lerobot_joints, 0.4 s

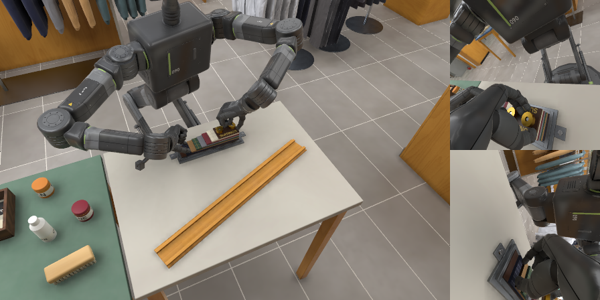R joints 88 66 -84 111 135 -81 -139, 366 -186 33, 16 60 -78, -96 26 0, 13, tips 14 27 124, 15 67 125, 6 43 73, -10 41 65, -21 40 59. L joints 111 16 -103 83 140 -82 -92, 417 -7 71, -1 1 -100, 88 47 0, 32, tips 15 -23 124, 24 -70 125, 6 -70 125, -10 -41 63, -22 -40 57. Torso joints 175. Base. Camera 1026 -527 872, -50 40 -76, 63 78 0
{"right_j1.pos": 87.6, "right_j2.pos": 66.1, "right_j3.pos": -84.0, "right_j4.pos": 110.6, "right_j5.pos": 134.7, "right_j6.pos": -80.9, "right_j7.pos": -139.5, "right_grip.pos": 13, "right_thumb_x.pos": 13.8, "right_thumb_y.pos": 27.4, "right_thumb_z.pos": 124.4, "right_index_x.pos": 14.7, "right_index_y.pos": 67.1, "right_index_z.pos": 125.4, "right_middle_x.pos": 6.3, "right_middle_y.pos": 43.1, "right_middle_z.pos": 72.9, "right_ring_x.pos": -9.7, "right_ring_y.pos": 40.8, "right_ring_z.pos": 64.6, "right_little_x.pos": -21.2, "right_little_y.pos": 39.6, "right_little_z.pos": 58.9, "left_j1.pos": 111.4, "left_j2.pos": 15.9, "left_j3.pos": -102.6, "left_j4.pos": 83.5, "left_j5.pos": 139.6, "left_j6.pos": -81.8, "left_j7.pos": -91.7, "left_grip.pos": 34, "left_thumb_x.pos": 15.4, "left_thumb_y.pos": -22.9, "left_thumb_z.pos": 124.3, "left_index_x.pos": 23.7, "left_index_y.pos": -70.4, "left_index_z.pos": 125.3, "left_middle_x.pos": 6.2, "left_middle_y.pos": -70.0, "left_middle_z.pos": 125.1, "left_ring_x.pos": -9.7, "left_ring_y.pos": -40.8, "left_ring_z.pos": 62.8, "left_little_x.pos": -21.9, "left_little_y.pos": -39.9, "left_little_z.pos": 56.7, "t1.pos": 175.5, "forward.pos": 0.0, "left.pos": 0.0, "turn_left.pos": 0.0}

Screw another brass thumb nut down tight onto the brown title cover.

{"right_j1.pos": 87.4, "right_j2.pos": 66.0, "right_j3.pos": -84.2, "right_j4.pos": 110.5, "right_j5.pos": 134.1, "right_j6.pos": -80.6, "right_j7.pos": -139.6, "right_grip.pos": 13, "right_thumb_x.pos": 14.8, "right_thumb_y.pos": 27.4, "right_thumb_z.pos": 124.3, "right_index_x.pos": 15.0, "right_index_y.pos": 66.0, "right_index_z.pos": 124.7, "right_middle_x.pos": 6.0, "right_middle_y.pos": 43.2, "right_middle_z.pos": 72.4, "right_ring_x.pos": -9.8, "right_ring_y.pos": 40.8, "right_ring_z.pos": 63.9, "right_little_x.pos": -20.9, "right_little_y.pos": 39.6, "right_little_z.pos": 59.1, "left_j1.pos": 123.4, "left_j2.pos": 27.8, "left_j3.pos": -115.0, "left_j4.pos": 105.7, "left_j5.pos": 133.4, "left_j6.pos": -42.5, "left_j7.pos": -45.0, "left_grip.pos": 33, "left_thumb_x.pos": 15.5, "left_thumb_y.pos": -22.7, "left_thumb_z.pos": 124.2, "left_index_x.pos": 23.6, "left_index_y.pos": -70.9, "left_index_z.pos": 125.3, "left_middle_x.pos": 6.2, "left_middle_y.pos": -70.3, "left_middle_z.pos": 125.0, "left_ring_x.pos": -9.7, "left_ring_y.pos": -40.7, "left_ring_z.pos": 66.0, "left_little_x.pos": -20.8, "left_little_y.pos": -39.7, "left_little_z.pos": 59.0, "t1.pos": 174.9, "forward.pos": -0.1, "left.pos": 0.0, "turn_left.pos": 0.0}
